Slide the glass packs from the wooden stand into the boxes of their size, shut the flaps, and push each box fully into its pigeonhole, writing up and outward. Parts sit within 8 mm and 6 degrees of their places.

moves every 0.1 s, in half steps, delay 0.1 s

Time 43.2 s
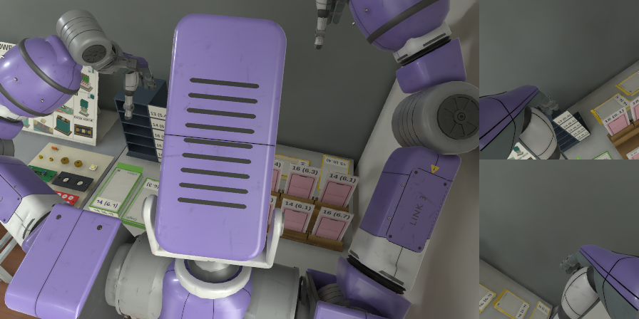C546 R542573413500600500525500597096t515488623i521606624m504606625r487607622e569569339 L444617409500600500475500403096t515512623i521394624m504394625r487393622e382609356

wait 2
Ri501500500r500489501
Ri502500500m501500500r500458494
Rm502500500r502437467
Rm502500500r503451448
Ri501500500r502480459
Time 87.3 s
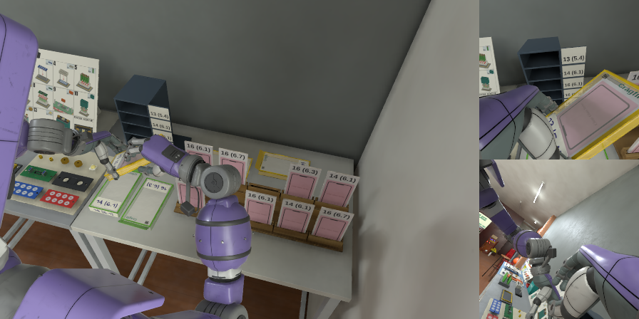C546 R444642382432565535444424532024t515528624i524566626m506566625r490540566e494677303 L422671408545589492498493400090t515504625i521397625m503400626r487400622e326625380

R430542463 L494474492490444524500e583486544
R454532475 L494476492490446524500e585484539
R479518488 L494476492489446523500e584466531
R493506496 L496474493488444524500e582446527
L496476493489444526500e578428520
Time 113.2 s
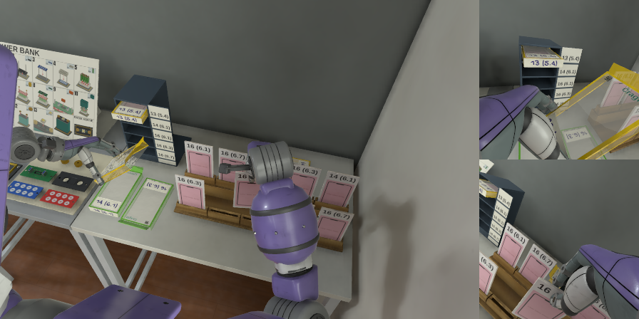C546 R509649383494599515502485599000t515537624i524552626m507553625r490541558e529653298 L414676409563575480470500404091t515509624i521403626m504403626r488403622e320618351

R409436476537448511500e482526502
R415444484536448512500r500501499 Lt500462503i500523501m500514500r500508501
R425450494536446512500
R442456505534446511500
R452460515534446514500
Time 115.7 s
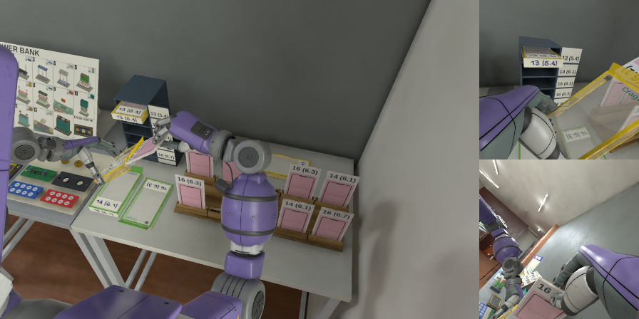C546 R458629387430561537442421521000t515537624i524552626m507553625r490543556e503668314 L414676409563575480470500404091t515509624i521403626m504403626r487403622e320618351

R492514517494492503500
R493520530489488503500
R488526536487488504500
R479532536489488503500
R474538530493492502500
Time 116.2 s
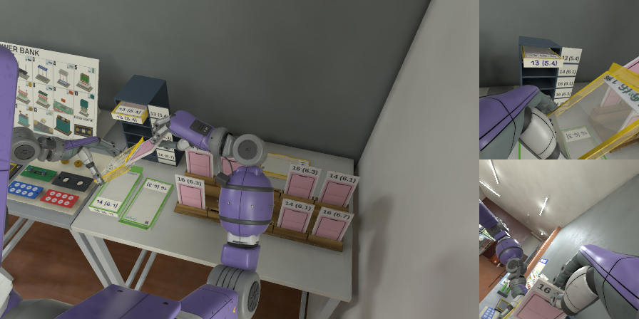C546 R456633392426561527443421522000t515537624i524552626m507553625r490543556e500666318 L414676409563575480470500404091t515509624i521404626m504403626r487403622e320618351

R464544523496496501500
R459546516
R459544513e490510496
R472532509e503504494
R490514504
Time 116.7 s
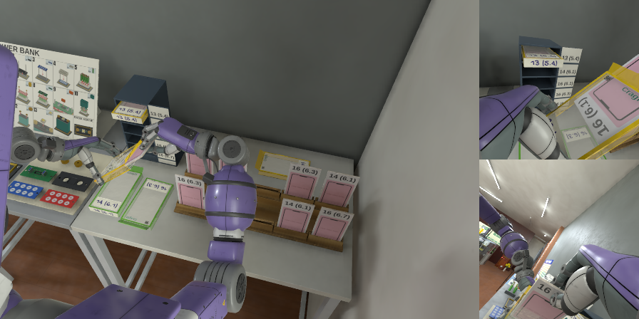C546 R445645398424561521443421523000t515537624i524552626m507553625r490543556e495667320 L414676409563575480470500404091t515509624i521404626m504403626r487403622e320618351

R499502501500500500500
hold
hold
R497504500t501505499i499497499m500498500
R493506502t500499500i500499500m500499500
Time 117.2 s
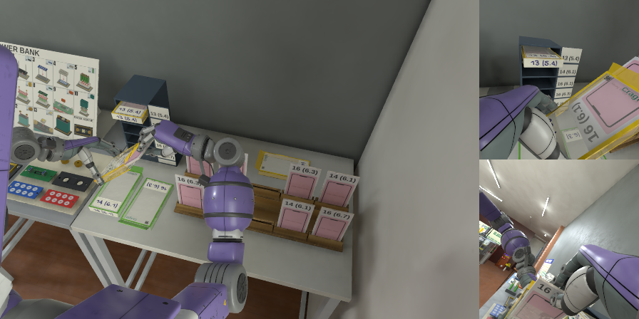C546 R444647399424561521443421523000t515537624i524552626m507553625r490543556e495667320 L414676409563575480470500404091t515509624i521404626m504403626r487403622e320618351

R493508502i500501500m500501500
Rt500499500i500502500m500502499
R516486496t500498500i500503500
R538466495500504500500t500497500i500503500m500503500
R555450512493520499500t500492500i500512499m500510500r500499504
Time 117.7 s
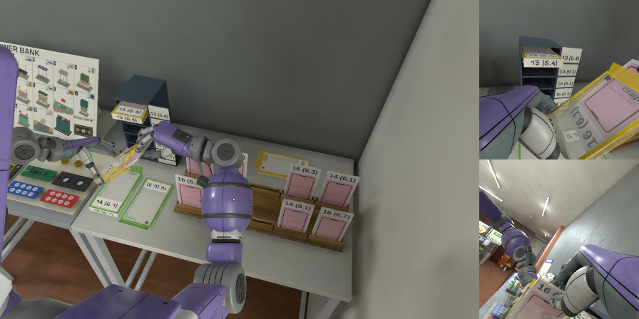C546 R444647399424561521443421523005t515535624i524554626m507555625r490543556e495667320 L414677409563575480470500404091t515509624i521404626m504403626r487403622e320618351

R560440533487538499500t500492500m500510500r500498506
R553440552483550497500t500496500i500508500r500497507
R550442563480560497500r500499505
R546446564479562496500r500500504
R542452560477560495500
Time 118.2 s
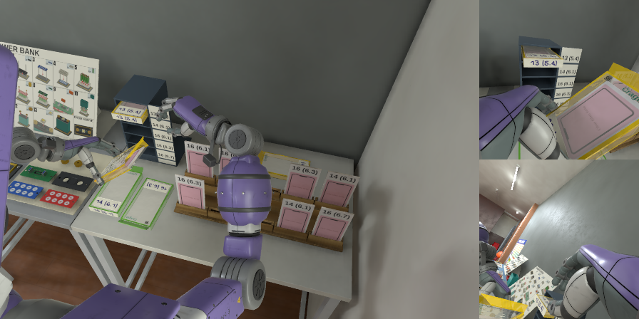C546 R460632410436567539455427552023t515527624i524566625m507565625r490540563e504660321 L414676409563575480470500404091t515509624i521404626m504403626r487403622e320618351

R532462551473556490500
R520474537467550485500
R507494518459544479500
R499516501453538477500
R498540490450536477500
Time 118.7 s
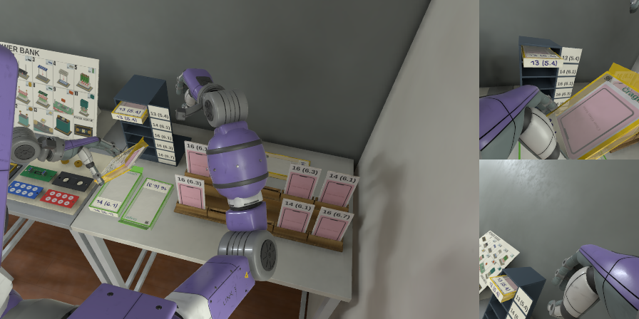C546 R468624421466585541482452586023t515527624i524566626m507566625r490540566e507646329 L414676409563575480470500404091t515509624i521404626m504403626r487403622e320618351

R505560486452536478500
R518584490454540478500
R528600497463544478500
R527602498474538483500
R518596498483526489500
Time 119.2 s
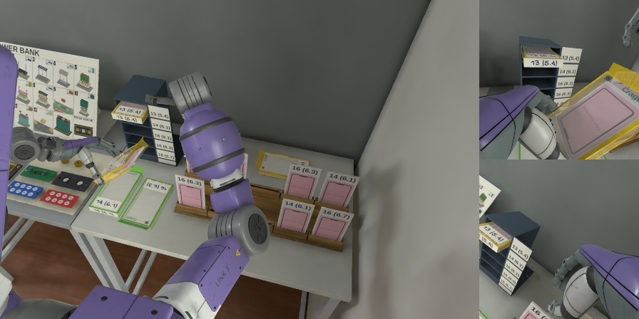C546 R473644418494600508512493599023t515527624i524566626m507566625r490540566e502639335 L414677409563575480470500404091t515509624i521404626m504403626r487403622e320618351

R510574498491512494500
R503556500
R500530500
hold
R500500500
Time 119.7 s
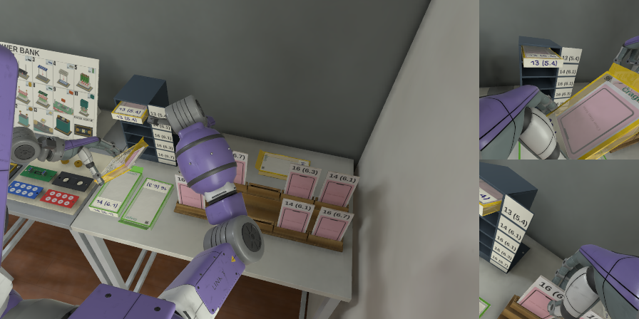C546 R476662417500600500524500597023t515527624i524566626m507566625r490540566e501646333 L414676409563575480470500404091t515509624i521404626m504403626r487403622e320618351

hold
Rt500502501i500496500m499498501
Rt500504501i500494500m499496501
Rt500505500i500494500m500495500
Rt500506500i500494500m500494500
Rt500506500i500494500m500494500
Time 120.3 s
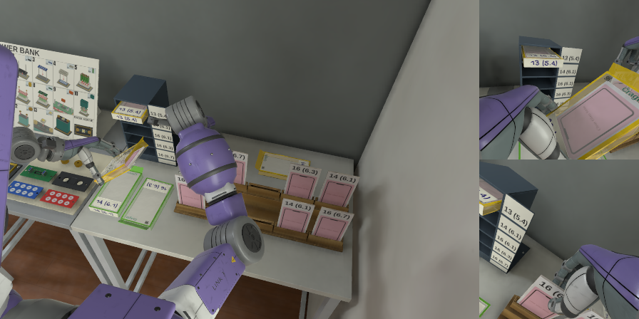C546 R476662417500600500524500597014t515532625i524560626m506561625r490540566e501646333 L414676409563575480470500404091t515509624i521404626m504403626r487403622e320618351

Rt500505500i500494500m500495500
Rt500506500i500493500m500494500
Rt500506500m500494500
Rt500503499i499497499m500499499
Rt501508497i498496498m500498498r500500499
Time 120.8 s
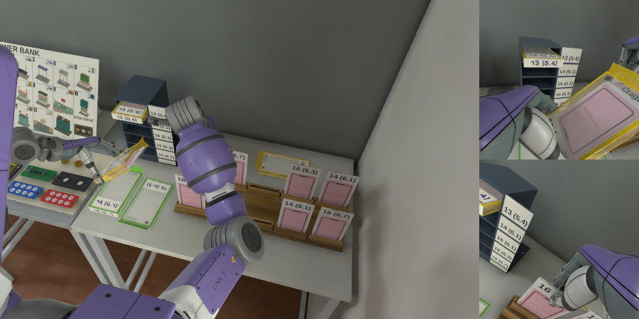C546 R476662417500600500524500597001t515537626i525553627m506553626r490540566e501646333 L414676409563575480470500404091t515509624i521404626m504403626r487403622e320618351

Rt501513495i498495497m500497497r500500497
Rt502514495i499496498
R500496500i499496498r500500497
R500472500i499496498r500500497
R499444499i499496498
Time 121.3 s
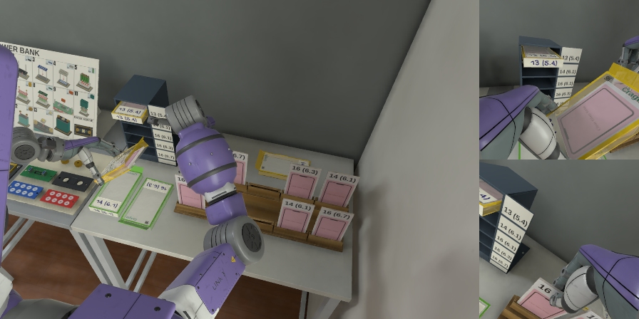C546 R476661417500600500524500597000t515537625i523551626m507553624r490540562e501646333 L414677409563575480470500404091t515509624i521404626m504403626r487403622e320618351

R490414487507490501500i499496498r500501497
R481394473516476504500
R474396461524462507500i500498498m499496498r500501497
R473406456531452511500
R486430472534446514500
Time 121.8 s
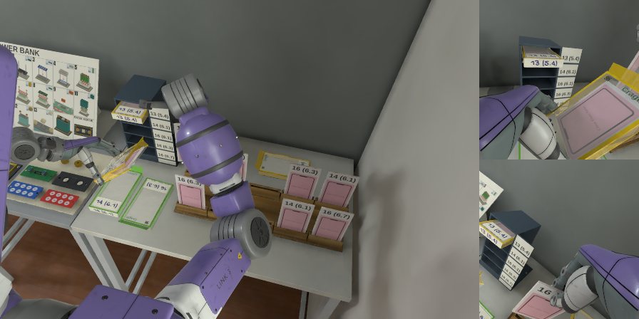C546 R471636411494599514503486599000t514537625i523550626m506554625r490542557e504640334 L414676409563575480470500404091t515509624i521404626m504403626r487403622e320618351

R504454490534446514500r500501499
R517468494536446512500
R518478487534448511500
R515482467534448514500
R509482450534448514500
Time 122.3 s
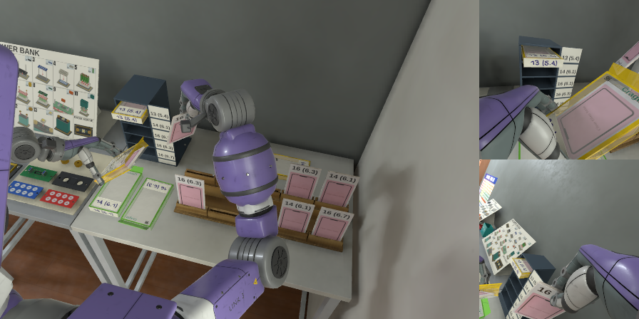C546 R471625408473590535463457582000t514537625i524550626m506554625r490543556e513646325 L414677409563575480470500404091t515509624i521404626m504403626r487403622e320618351

R503482439536448512500
R496482432536448512500
R489490431533446512500
R481500439528450511500
R470518462520466508500
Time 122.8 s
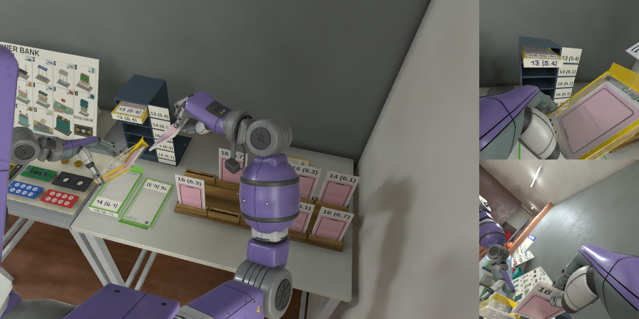C546 R470619390442570541438429533000t514537625i524550626m506554625r490543556e515656315 L414676409563575480470500404091t515509624i521404626m504403626r487403622e320618351

R464530488510484504500
R475522497501494501500
hold
hold
Rt504513495i499498498
R499500501499500501500
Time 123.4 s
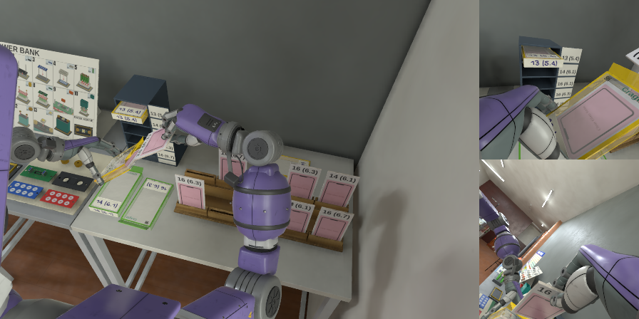C546 R464623387435566539437425521000t514537625i524550626m506554625r490543556e510662314 L414676409563575480470500404091t515509624i521404626m504403626r487403622e320618351

R497502503493506504500
R494504503487512504500
R493504502484514504500
R492504503485514507500
R484514504
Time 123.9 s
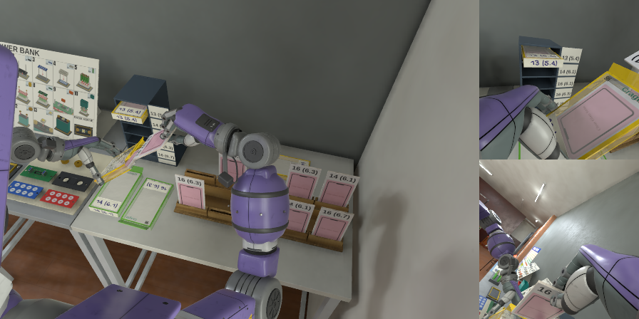C546 R463624387436567538441426532000t514537624i523550626m506554625r490543556e511662313 L414676409563575480470500404091t515509624i521404626m504403626r487403622e320618351

R480520506
R480518503
R486512497
R490508493
R493506493
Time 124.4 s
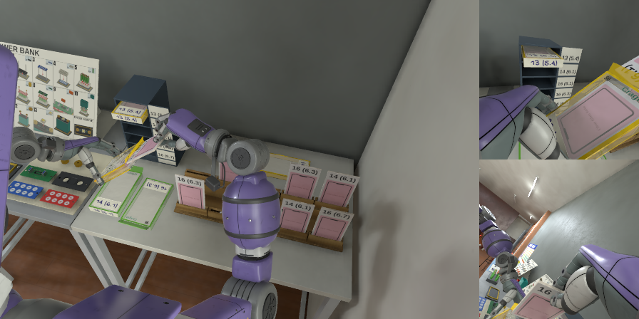C546 R458628388436567538444426536000t514537624i523550626m506554625r490543556e509666311 L414677409563575480470500404091t515509624i521404626m504403626r487403622e320618351

R494508500497498500500
R493510510494496503500 Lt499462503i500524501m500514500r501508501
R492516523492492503500
R489524534489488503500
R483528537487486504500
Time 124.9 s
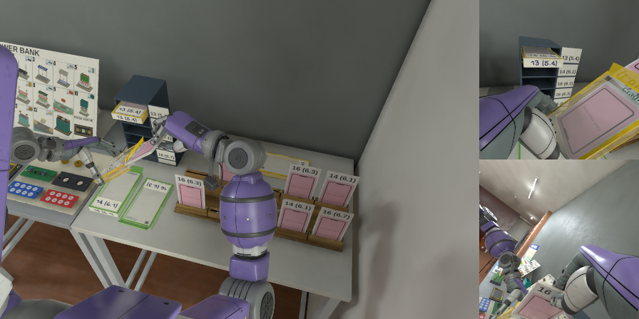C546 R456631389434567533444426537000t514537624i523550626m506554625r490543556e507666313 L414676409563575480470500404091t515509624i521404626m504403626r488403622e320618351

R478534534490488504500
R468542527494494503500
R459546519497498500500
R459544513
R466538512
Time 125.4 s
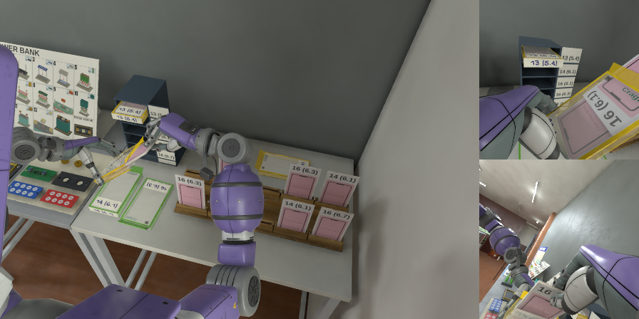C546 R448641397430568522442428538000t514537624i523550626m506554625r490543556e500666318 L414677409563575480470500404091t515509624i521404626m504403626r488403622e320618351

R480522506
R496506501
hold
hold
R500500500
Rt504510497i500499499m500497499
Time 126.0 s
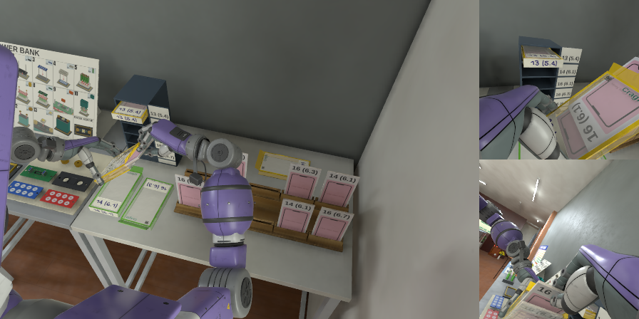C546 R444647399430568522442428538000t514537624i523550626m506554625r490543556e497668318 L414676409563575480470500404091t515509624i521404626m504403626r488403622e320618351

R496504501t501503499m500499499
R493506502t500499500i500501500m500501500
R493506502t500499500i500502501
R493506502500498500500t500499500i500504501m500502500
R496502501506492497500t501499500i500505501m500503500
R496494501513488493500t501495499i501510501m500506500r500499501
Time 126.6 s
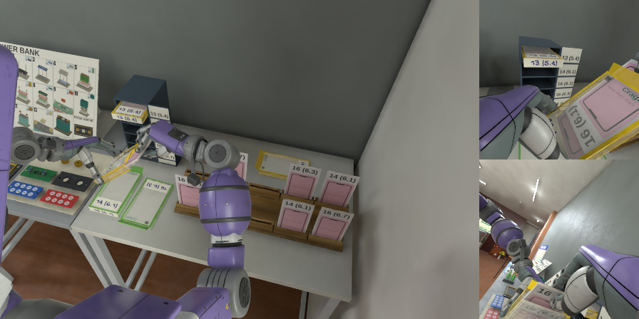C546 R443648399430568522442428538003t514534625i523550626m506555625r490543556e496668318 L414676409563575480470500404091t515509624i521404626m504403626r488403622e320618351

R496492501517486491500t501490500i500515499m500510501r500499505
R496492501515486493500t501492500i501516500r500498506
R487492504508492494500t500497500i501512499r500498506
R476494507t500502500i501504500r500499505
R473506507500500500500e493498507
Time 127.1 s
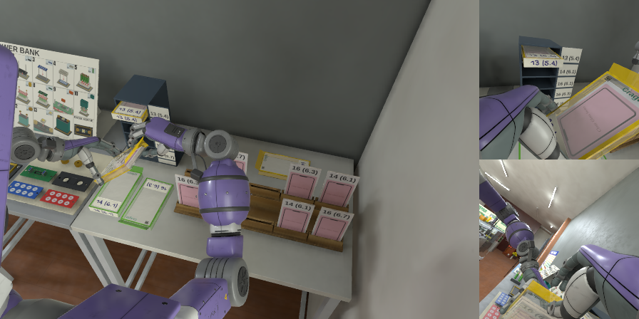C546 R440646400432570522434428523026t515525624i523567626m506566625r490540562e495665323 L414676409563575480470500404091t515509624i521404626m504403626r488403622e320618351

R479518507i500498499e496502501
R494522503r500500501
R507518498
R517510494
R523504491
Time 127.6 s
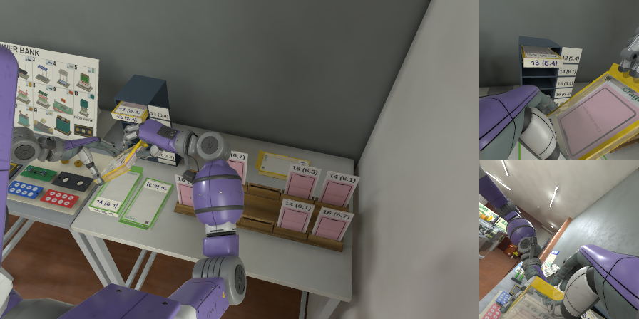C546 R437650401432570522434428522023t515528624i524566625m506566626r490540566e494665322 L414676409563575480470500404091t515509624i521404626m504403626r488403622e320618351

R525504491
R524510493
R520516494
R513520496
R503522497
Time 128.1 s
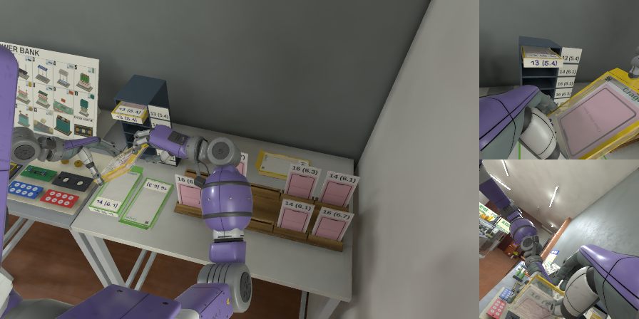C546 R443652399432570522434428522023t515528624i524566625m506566626r490540566e497667320 L414676409563575480470500404091t515509624i521404626m504403626r488403622e320618351

R496518501
R494512503
R494506503
hold
R497502500
